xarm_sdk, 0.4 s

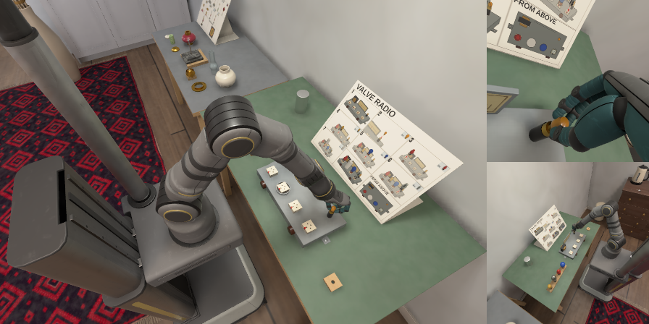R 486 -138 93, 1 1 -100, 75 -66 0, 7, tips 12 28 104, 20 46 105, 5 48 105. Base. Camera 107 -347 835, 22 55 -81, 90 -43 -5
arm.set_servo_cartesian([485.7, -137.7, 93.3, 179.8, -0.8, 48.5])
arm.set_gripper_position(72)
arm.move_thumb(11.9, 27.8, 104.3)
arm.move_index(20.5, 46.4, 104.8)
arm.move_middle(5.2, 48.2, 104.9)
base.move(0.0, 0.0, 0.0)

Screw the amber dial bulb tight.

arm.set_servo_cartesian([485.8, -138.3, 92.8, 180.2, 0.0, -6.3])
arm.set_gripper_position(0)
arm.move_thumb(14.1, 43.6, 99.2)
arm.move_index(18.7, 39.7, 102.3)
arm.move_middle(4.9, 43.2, 102.5)
